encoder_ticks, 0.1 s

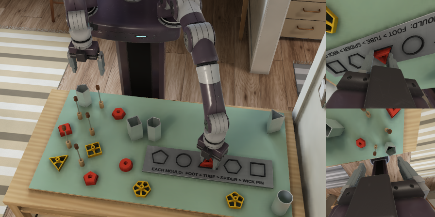R joints -19 10 20 123 0 28 19, 337 -94 1067, 0 0 -100, 0 -100 0, 94. L joints 21 73 8 51 0 48 -51, 562 385 893, 0 0 -100, -50 -87 0, 40. Torso joints 814. Base. Camera 1290 324 2018, -64 -9 -76, -14 99 0
1833,2160,2275,3444,2048,2361,2263,94,2291,2880,2141,2627,2047,2592,1467,40,814,0,0,2048

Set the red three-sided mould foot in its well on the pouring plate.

1833,2160,2274,3444,2048,2362,2264,94,2290,2881,2140,2626,2047,2593,1468,62,814,0,0,2048
